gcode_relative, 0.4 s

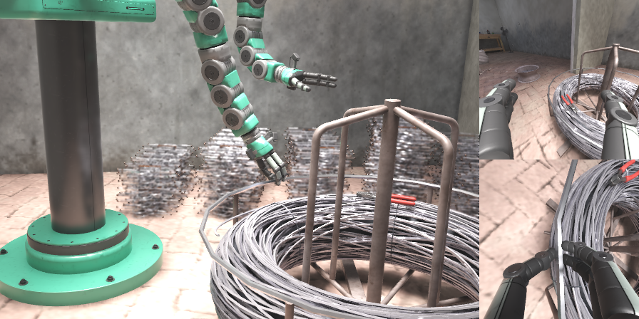R 609 203 314, 51 15 -85, 76 -54 36, 4, tips 0 -11 145, 12 11 146, -12 9 146. L 683 415 592, 92 -37 -15, -38 -92 -8, 126, tips 0 75 145, 12 -74 147, -12 -74 147. Camera 1024 -1245 771, -34 91 -25, 93 36 2

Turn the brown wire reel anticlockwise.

T1 G91 G1 X-3.8 Y-4.9 Z-1.1 A-0.1 B-0.2 C0.9 S0.0
T2 G91 G1 X-0.3 Y0.5 Z0.0 A0.0 B0.0 C0.0 S100.6
T2 M100 (thumb) 0.0 -13.8 0.4
T2 M100 (index) 0.0 16.2 0.4
T2 M100 (middle) 0.0 16.2 0.4
